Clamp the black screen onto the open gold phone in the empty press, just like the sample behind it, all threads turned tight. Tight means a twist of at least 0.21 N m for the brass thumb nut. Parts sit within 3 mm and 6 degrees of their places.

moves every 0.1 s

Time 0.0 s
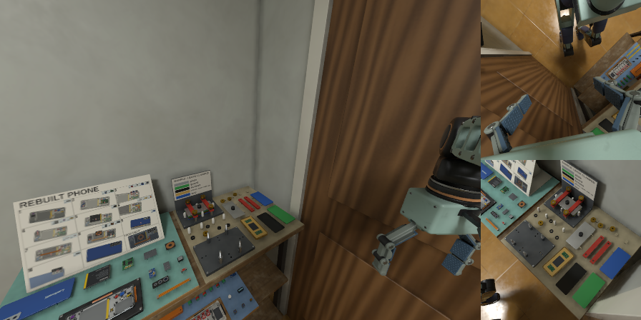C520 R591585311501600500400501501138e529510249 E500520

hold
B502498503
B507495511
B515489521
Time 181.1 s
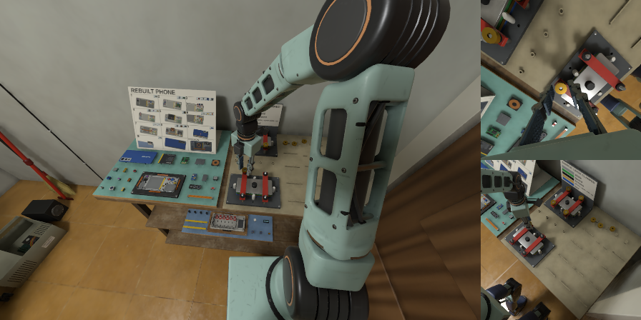C549 R506641362501600500582500442035e535512304 E500549

R500501500500449500500
R500500500500463500486e507502501
R500500500500493500500
R500500500500524500500
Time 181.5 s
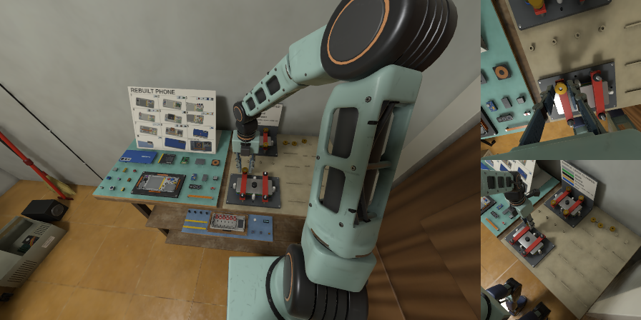C549 R506641362501600500599499488028e538513305 E500549

R500500500500545500500
R500500500500556500500
R500500500500560500500
R500500500500560500493
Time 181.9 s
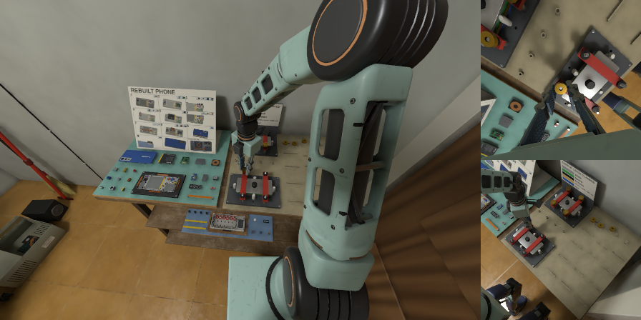C549 R506641362500600500563500422026e532512303 E500549

R500500500500559500504
R500500500500560500500
R500500500500560500500
R500500500500559500500
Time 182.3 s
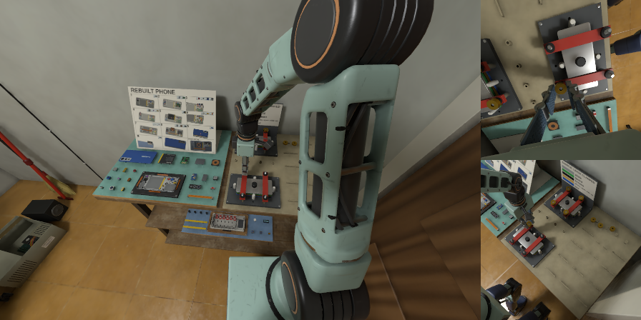C549 R506641361500600501480501402026e526511301 E500549

R500500500500560500500
R500500500499560500500
R500500500499561500500
R500500500500561500500
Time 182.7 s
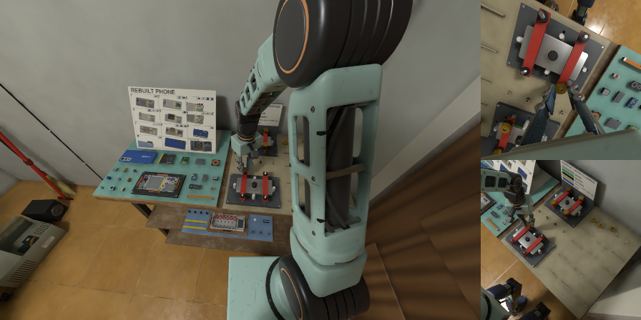C549 R506641361500600500411500455026e521511300 E500549

R500500500500560500500
R500500500500559500500
R500500500500560500500
R500500500500560500500
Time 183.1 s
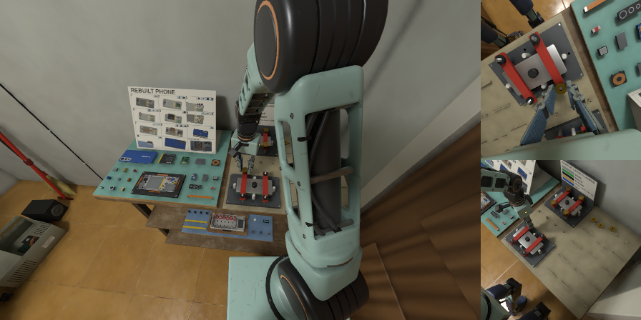C549 R506641361500600500405500531026e515511298 E500549

R500500500500560500500
R500500500500559500500
R500500500500559500500
R501500500500560500500
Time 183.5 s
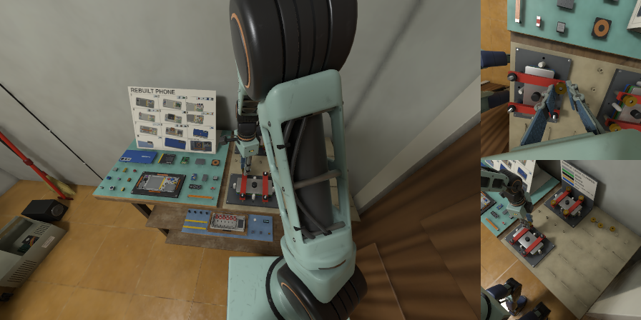C549 R506641361500600500465500594026e509512297 E500549

R501500500499559500500e480505496
R500500500499559500500
R500500500500551499500
R500500500500540499500
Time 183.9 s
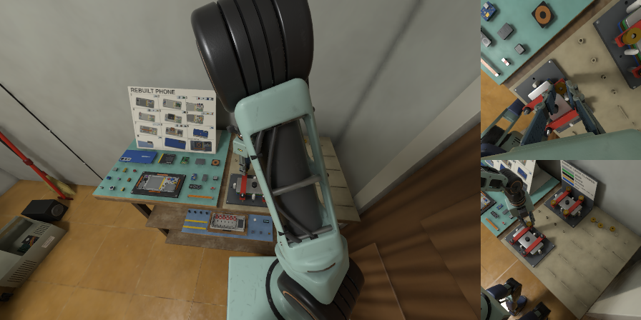C549 R506641361500600500556500583026e501514295 E500549

R500500500500524500500
hold
hold
hold
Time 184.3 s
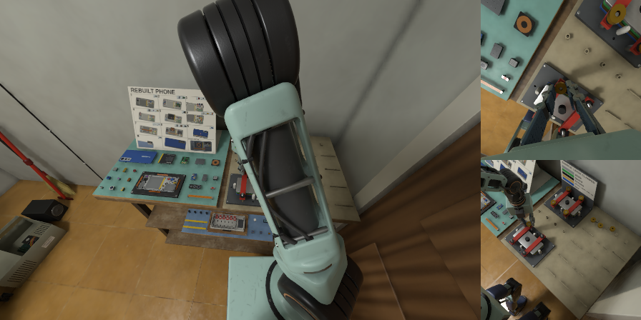C549 R506641361500600500572500570026e499514295 E500549

R500500500500491500510
R500500500500480500509
R500500500500464500500
R500500500500449500500
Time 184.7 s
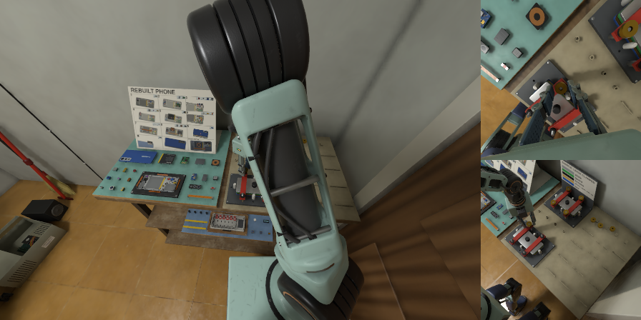C549 R506641361500600500548500588035e502514296 E500549

R500499500500443500500
R500499500500442500500
R500500500500442500500
R500500501500442500500
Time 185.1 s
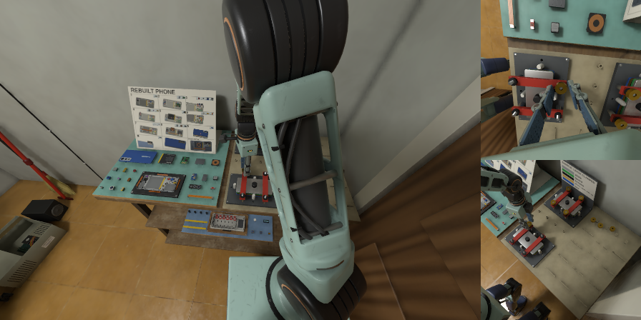C549 R506641361500600500475500597035e509512297 E500549

R500500500500441500500
R500500500500441500500
R501500500500440500500
R500500500500441501500
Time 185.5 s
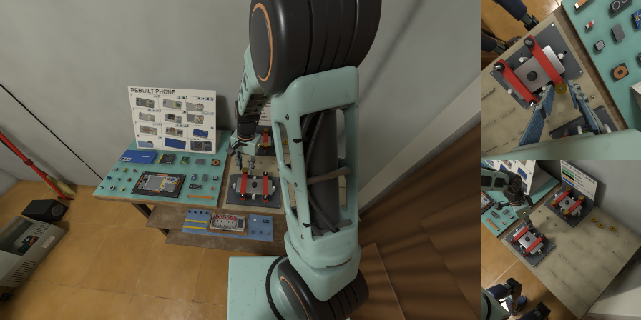C549 R506641362501600500405501531035e515511298 E500549

R500500500500442501500
R500500500500441500500
R500500500500441500500
R500500500500440500500
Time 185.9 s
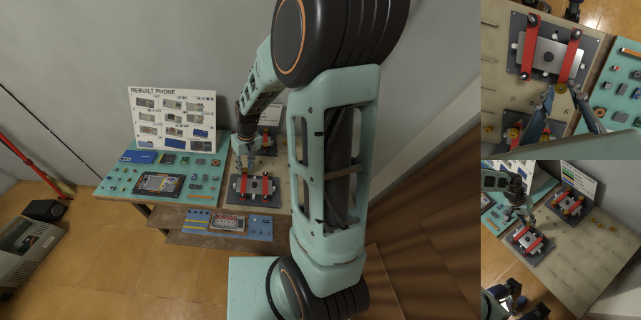C549 R506641362500600500415500448035e522511300 E500549

R501500500500440500500
R500500500500441500500
R500500500500442500500
R500500500500442500500
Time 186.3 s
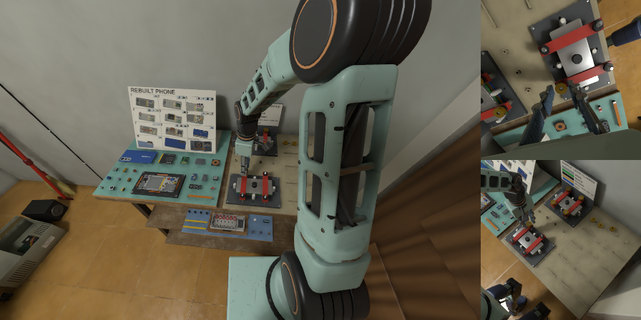C549 R506641362500600500476500403035e528511302 E500549

R500500500500441500500e510500503
R500500500500444500465
R499500499500457500500
R500500500500472500500
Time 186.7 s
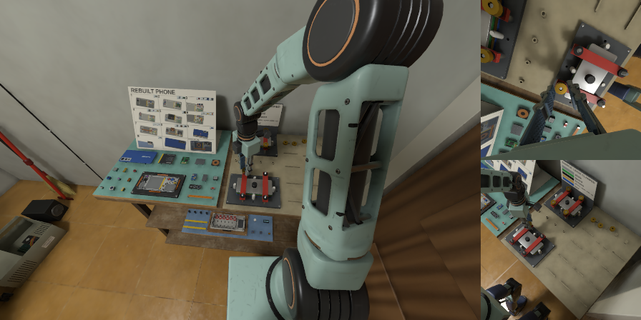C549 R506641362501600500560500420027e532512303 E500549

R500500500500486500500
hold
hold
hold
hold
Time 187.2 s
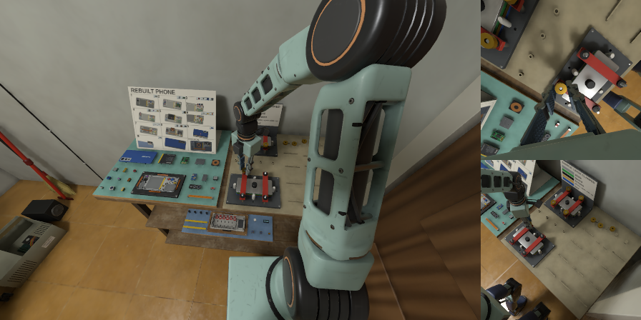C549 R506641362501600500570500428026e533512303 E500549

R500500500500517500500
R500500500500535500500
R500500500500548500500
R500500500500556500500
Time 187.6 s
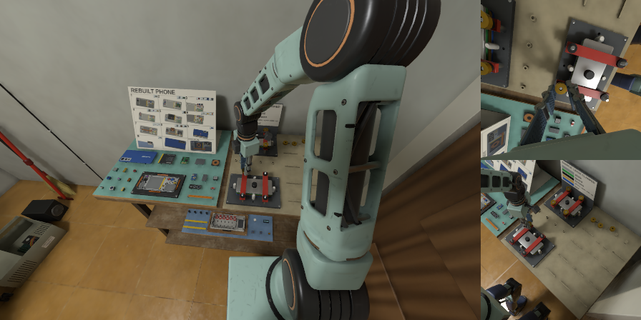C549 R506641362500600500533500406026e530511303 E500549

R500500500500559500500
R500500500500560500500
R500500500500560500500
R500500500500560500500
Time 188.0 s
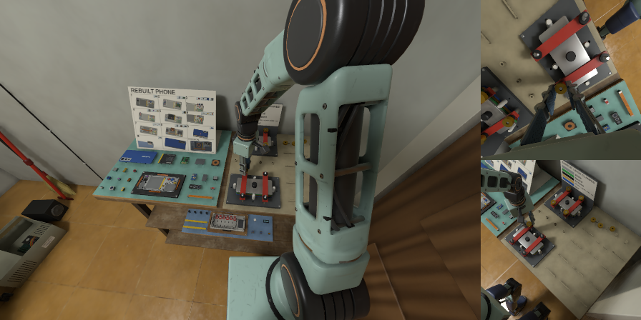C549 R506641361500600500447500415026e524511301 E500549

R500500500500559500500
R500500500500560500500
R500500500500560500500
R500500500500560500500
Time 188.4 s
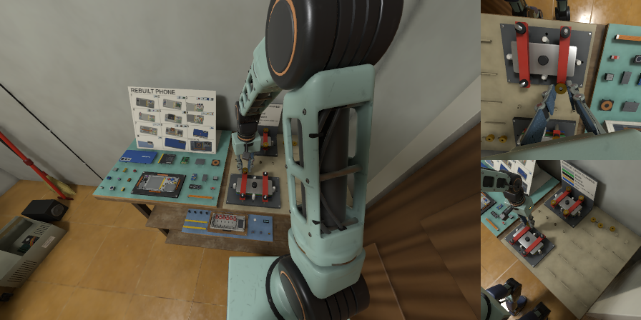C549 R506641361500600501401500487026e518511299 E500549

R500500500500561500500
R500500500500559500500
R501500500500548500500
R501500500500536500500
